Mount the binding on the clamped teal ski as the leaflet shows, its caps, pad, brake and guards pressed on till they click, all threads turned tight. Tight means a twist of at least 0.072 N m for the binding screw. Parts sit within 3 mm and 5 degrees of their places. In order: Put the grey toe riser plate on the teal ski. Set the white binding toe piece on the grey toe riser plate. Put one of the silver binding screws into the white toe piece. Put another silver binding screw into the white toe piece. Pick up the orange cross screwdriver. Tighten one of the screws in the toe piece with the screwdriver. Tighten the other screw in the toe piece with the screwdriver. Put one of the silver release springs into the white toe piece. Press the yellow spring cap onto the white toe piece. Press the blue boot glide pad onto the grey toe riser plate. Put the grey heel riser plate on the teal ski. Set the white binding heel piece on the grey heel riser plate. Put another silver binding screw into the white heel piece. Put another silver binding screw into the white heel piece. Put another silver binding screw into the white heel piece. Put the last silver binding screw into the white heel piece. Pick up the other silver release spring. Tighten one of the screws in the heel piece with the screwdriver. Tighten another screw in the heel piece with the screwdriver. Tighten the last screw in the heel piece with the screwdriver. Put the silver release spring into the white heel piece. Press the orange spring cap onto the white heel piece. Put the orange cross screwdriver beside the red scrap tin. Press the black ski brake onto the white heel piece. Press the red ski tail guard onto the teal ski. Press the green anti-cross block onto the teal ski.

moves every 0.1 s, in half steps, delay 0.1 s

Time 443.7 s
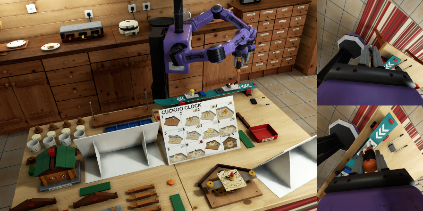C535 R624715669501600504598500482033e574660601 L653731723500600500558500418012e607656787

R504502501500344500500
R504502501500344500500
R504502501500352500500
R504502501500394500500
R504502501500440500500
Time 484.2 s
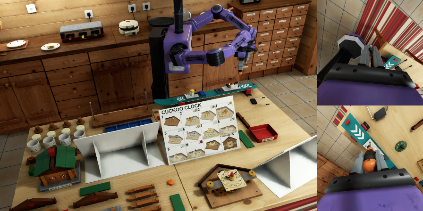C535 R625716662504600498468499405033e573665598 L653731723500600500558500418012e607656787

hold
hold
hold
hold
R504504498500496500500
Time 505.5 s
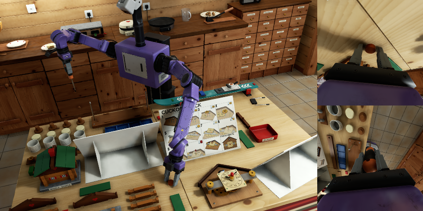C535 R348684619500600500439500579033e342654701 L497768467479594473579500439043e533674554

L502498504500500500469
hold
hold
hold
hold
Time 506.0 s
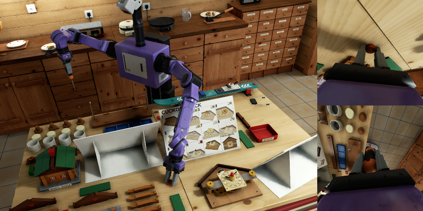C535 R348684619500600500439500579033e342654701 L497768467479594473579500439028e532674554

hold
L504464505e497498498
L504428505
L504392505
L504374505
L502366504
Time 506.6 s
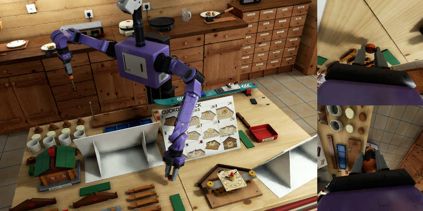C535 R348684619500600500439500579033e342654701 L497754467479594473579500439028e537669557

L501364506
L494366511
L486368519e493456512
L466376535e490454513
L448388549e488452513
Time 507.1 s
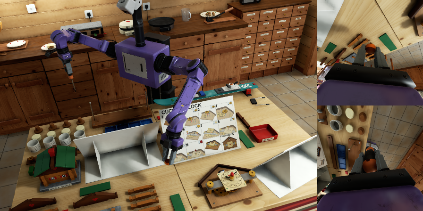C535 R348684619500600500439500579033e342654701 L494727469479594473579500439028e541659562

L433402562e480448513
L423412569e473446512
L417420573e466446512
L415424573e460446510
L413426575e454446511
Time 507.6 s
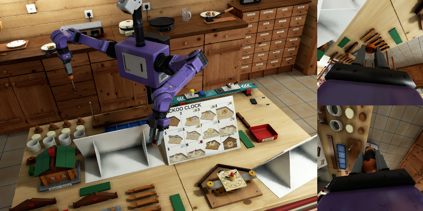C535 R348684619500600500439500579033e342654701 L480710480479594473579500439028e541650566

L413426575e450448510
L415426576e446450512
L416428574e442450511
L415428573e436452512
L416428572e433454512
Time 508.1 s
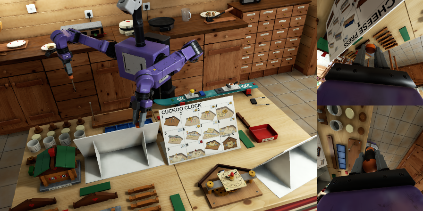C535 R348684619500600500439500579033e342654701 L461694495479594473579500439028e535639571

L425436566e436462509
L438446556
L462466537
hold
L498496506500500500500
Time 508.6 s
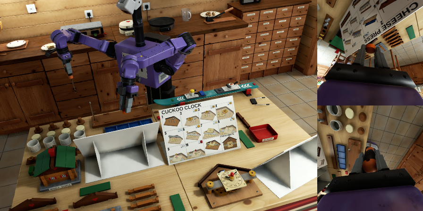C535 R348684619500600500439500579033e342654701 L447682506479594473579500439028e527630576

hold
hold
hold
hold
hold
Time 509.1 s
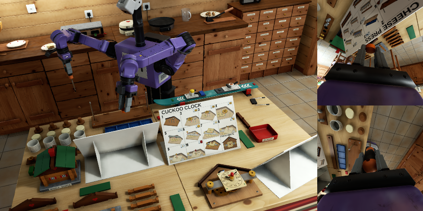C535 R348684619500600500439500579033e342654701 L447682506480594473579500439028e526630576

L506502502
hold
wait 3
B495500497
B487500492
B478500485
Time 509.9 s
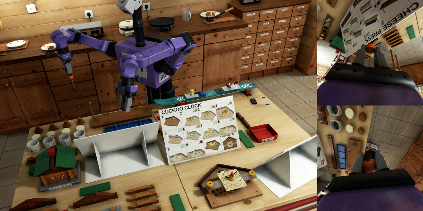C535 R348684619500600500439500579033e343654702 L447682506480594473579500439028e527630577

L509496512 B469501479
L506496512 B460501474
B452501471
R505500506 B446502467
B441502462
